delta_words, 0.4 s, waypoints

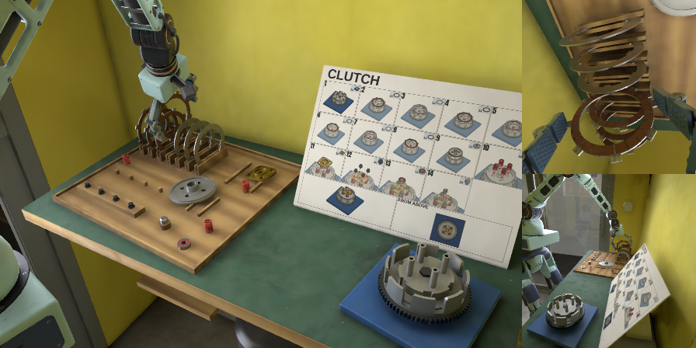R -232 485 1019, -5 88 48, -53 38 -76, 122. Base. Camera 610, -3 54 84, 100 6 0

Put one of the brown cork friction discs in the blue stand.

R right 8 up 67 near 28 tipnear 10 cw 3 tipright 8 close 4 B500500500
